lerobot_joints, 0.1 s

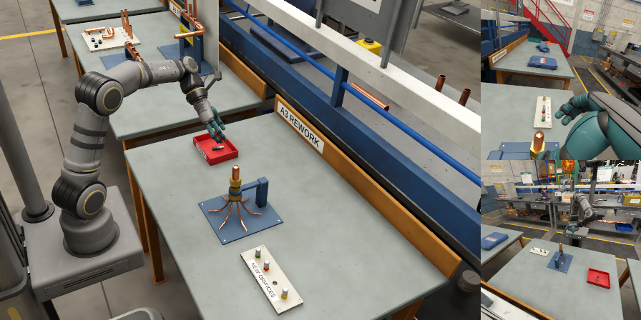R joints -31 20 -1 88 -44 93 163, 483 65 302, 49 -26 -84, -45 -89 1, 49, tips 13 9 104, 20 70 105, 5 70 105. Torso joints 555. Base. Camera 55 -862 1024, 37 69 -63, 89 -45 3
{"j1.pos": -30.8, "j2.pos": 19.8, "j3.pos": -1.3, "j4.pos": 87.7, "j5.pos": -44.3, "j6.pos": 93.0, "j7.pos": 163.3, "grip.pos": 61, "thumb_x.pos": 12.6, "thumb_y.pos": 8.6, "thumb_z.pos": 104.3, "index_x.pos": 20.2, "index_y.pos": 70.1, "index_z.pos": 105.3, "middle_x.pos": 5.0, "middle_y.pos": 70.1, "middle_z.pos": 104.8, "t1.pos": 555.5, "forward.pos": 0.0, "left.pos": 0.0, "turn_left.pos": 0.0}

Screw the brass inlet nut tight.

{"j1.pos": -33.8, "j2.pos": 20.1, "j3.pos": -1.4, "j4.pos": 87.4, "j5.pos": -46.8, "j6.pos": 95.2, "j7.pos": 170.9, "grip.pos": 60, "thumb_x.pos": 12.6, "thumb_y.pos": 8.7, "thumb_z.pos": 104.1, "index_x.pos": 20.1, "index_y.pos": 70.2, "index_z.pos": 105.3, "middle_x.pos": 5.0, "middle_y.pos": 70.3, "middle_z.pos": 104.8, "t1.pos": 555.5, "forward.pos": 0.0, "left.pos": 0.1, "turn_left.pos": 0.0}
